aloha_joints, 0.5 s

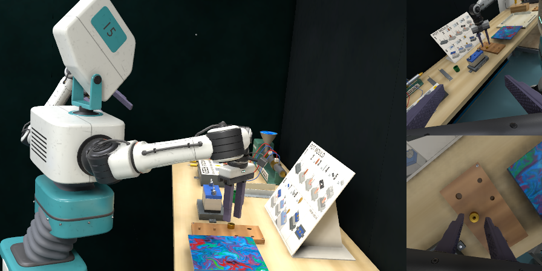R joints 114 45 -113 98 -74 82 122, 477 -234 958, 0 0 -100, -96 -28 0, 44. L joints -4 68 62 112 -48 100 -40, 314 341 1199, 42 -77 -48, -91 -35 -22, 128. Torso joints 340. Base. Camera -412 -1364 1493, 54 82 -19, 84 -54 8
[-0.066, 1.186, 1.074, 1.960, -0.834, 1.740, -0.692, 1.00, 1.983, 0.778, -1.969, 1.708, -1.291, 1.439, 2.136, 0.34, 0.340, 0.000, 0.000, 0.000]

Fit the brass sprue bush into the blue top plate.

[-0.066, 1.186, 1.074, 1.960, -0.834, 1.740, -0.692, 1.00, 1.943, 0.783, -1.983, 1.723, -1.329, 1.394, 2.148, 0.34, 0.340, 0.000, 0.000, 0.000]
